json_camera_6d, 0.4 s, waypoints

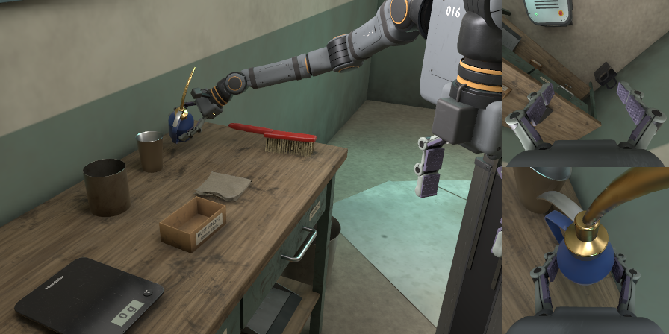R -224 -128 1424, -80 54 26, -43 -82 38, 75. L 224 58 488, 1 90 44, 31 42 -85, 106. Camera 599, 0 -90 -44
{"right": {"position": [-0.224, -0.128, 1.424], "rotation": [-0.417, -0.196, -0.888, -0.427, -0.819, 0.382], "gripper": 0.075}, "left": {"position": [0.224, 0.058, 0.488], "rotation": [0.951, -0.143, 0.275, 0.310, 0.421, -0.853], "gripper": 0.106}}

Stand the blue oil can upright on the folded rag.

{"right": {"position": [-0.215, -0.120, 1.397], "rotation": [-0.180, 0.238, -0.954, -0.570, -0.816, -0.096], "gripper": 0.065}, "left": {"position": [0.224, 0.058, 0.488], "rotation": [0.951, -0.141, 0.276, 0.310, 0.422, -0.852], "gripper": 0.106}}
